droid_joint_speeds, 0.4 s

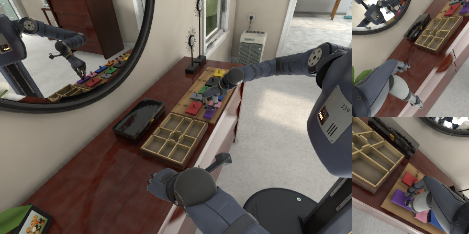R joints 17 60 -26 128 31 -84 62, 467 -318 832, 0 0 -100, 95 -30 0, 6, tips 15 36 124, 24 56 126, 6 57 125, -9 40 58, -21 40 53. L joints 101 63 -100 109 -90 51 -173, 539 226 951, 0 0 -100, -77 64 0, 96, tips 15 12 123, 21 -106 124, 4 -106 125, -13 -107 122, -28 -104 102. Torso joints 628. Base. Camera 443 475 1461, 19 -73 -65, -98 -18 -9

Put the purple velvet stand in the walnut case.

[0.45, -0.23, -0.07, 0.00, 0.14, -0.44, -0.09, 1.00, 0.000, 0.000, 0.000, 0.000, 0.000, 0.000, 0.000, 0.000, 0.000, -0.002, 0.002, -0.003, -0.002, 0.005, -0.004, 0.00, 0.00, 0.00, -0.01, 0.01, 0.00, -0.01, 0.00, 0.000, 0.000, 0.000, 0.000, 0.000, 0.000, 0.000, 0.000, 0.000, 0.000, 0.000, 0.000, 0.000, 0.000, 0.000, 0.000, 0.000, 0.000, 0.000]
